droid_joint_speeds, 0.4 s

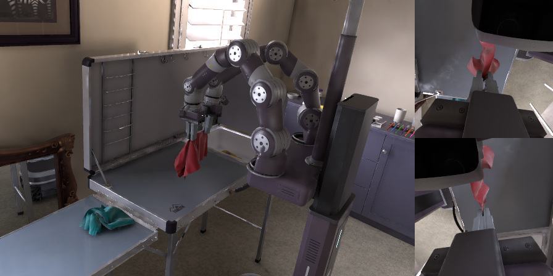R joints -24 19 25 86 10 47 -72, 440 7 1006, -1 13 -99, 100 -1 -1, 2. L joints -8 15 21 98 8 45 -88, 439 113 1008, 0 -10 -100, -100 0 0, 10. Torso joints 713. Base. Camera -379 1268 1580, 50 -78 -37, -81 -57 11

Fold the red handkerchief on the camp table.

[-0.24, 0.33, -0.13, -0.36, -0.04, 0.13, 0.28, 1.00, 0.35, 0.07, 0.00, -0.08, -0.01, 0.04, -0.34, 0.95, 0.000, 0.000, 0.000, 0.000]
